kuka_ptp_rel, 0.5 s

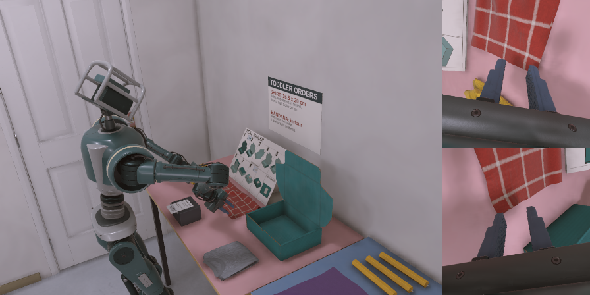R joints 82 26 -126 107 -158 65 26, 479 -107 58, 65 0 -76, 76 -1 65, 28. L joints 47 54 -84 112 15 -55 -11, 478 206 57, 64 -9 -76, -77 0 -64, 29. Torso joints 472. Base. Camera -146 -1478 1055, 37 83 -41, 90 -44 -8

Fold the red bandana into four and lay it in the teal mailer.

R: PTP_REL {A1 10.21, A2 1.89, A3 3.02, A4 1.74, A5 26.59, A6 -4.97, A7 -14.80}
R: GRIP(38.3)
L: PTP_REL {A1 11.04, A2 1.91, A3 0.68, A4 2.88, A5 27.64, A6 -8.76, A7 -11.70}
L: GRIP(38.4)
SET_torso({t1 1.9})
